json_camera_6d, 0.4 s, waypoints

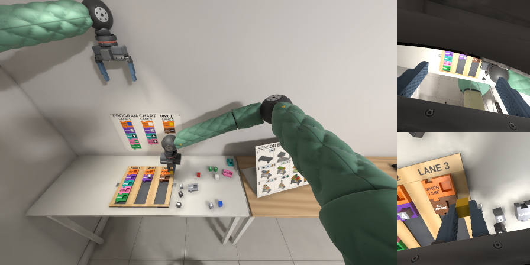R -164 226 800, -9 82 56, 100 7 5, 19. L -346 -241 586, 0 78 63, 100 0 0, 110. Camera 760, 0 -77 -63
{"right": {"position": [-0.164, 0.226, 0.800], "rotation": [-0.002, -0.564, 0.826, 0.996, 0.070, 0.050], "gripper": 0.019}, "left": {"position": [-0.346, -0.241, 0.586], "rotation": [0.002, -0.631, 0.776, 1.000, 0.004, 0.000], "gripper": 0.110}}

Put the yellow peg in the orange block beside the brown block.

{"right": {"position": [-0.197, 0.222, 0.827], "rotation": [-0.003, -0.556, 0.832, 0.995, 0.083, 0.059], "gripper": 0.000}, "left": {"position": [-0.345, -0.241, 0.585], "rotation": [0.002, -0.632, 0.775, 1.000, 0.004, 0.001], "gripper": 0.110}}
